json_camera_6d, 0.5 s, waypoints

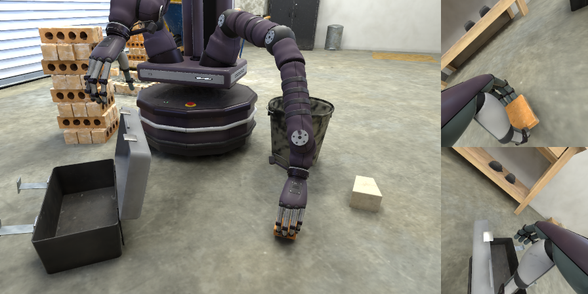R -288 -154 827, -1 90 44, -32 41 -85, 114, tips 15 -24 137, 21 109 141, 4 109 141, -13 110 136, -28 111 118. L 199 238 914, -1 90 43, 38 -40 84, 61, tips 16 -5 140, 21 -81 140, 4 -81 140, -12 -80 136, -27 -78 121. Camera 649, 0 -90 -43
{"right": {"position": [-0.288, -0.154, 0.827], "rotation": [0.947, 0.146, -0.287, -0.322, 0.411, -0.853], "gripper": 0.114, "thumb": [0.015, -0.024, 0.137], "index": [0.021, 0.109, 0.141], "middle": [0.004, 0.109, 0.141], "ring": [-0.013, 0.110, 0.136], "little": [-0.028, 0.111, 0.118]}, "left": {"position": [0.199, 0.238, 0.914], "rotation": [-0.927, -0.168, 0.336, 0.375, -0.397, 0.837], "gripper": 0.061, "thumb": [0.016, -0.005, 0.140], "index": [0.021, -0.081, 0.140], "middle": [0.004, -0.081, 0.140], "ring": [-0.012, -0.080, 0.136], "little": [-0.027, -0.078, 0.121]}}

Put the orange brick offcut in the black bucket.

{"right": {"position": [-0.288, -0.154, 0.827], "rotation": [0.947, 0.145, -0.288, -0.322, 0.410, -0.853], "gripper": 0.114, "thumb": [0.015, -0.024, 0.137], "index": [0.021, 0.109, 0.141], "middle": [0.004, 0.109, 0.141], "ring": [-0.013, 0.110, 0.136], "little": [-0.028, 0.111, 0.118]}, "left": {"position": [0.218, 0.148, 0.904], "rotation": [-0.976, -0.096, 0.195, 0.217, -0.483, 0.848], "gripper": 0.046, "thumb": [0.015, -0.034, 0.136], "index": [0.021, -0.064, 0.137], "middle": [0.004, -0.071, 0.138], "ring": [-0.012, -0.075, 0.135], "little": [-0.027, -0.078, 0.121]}}
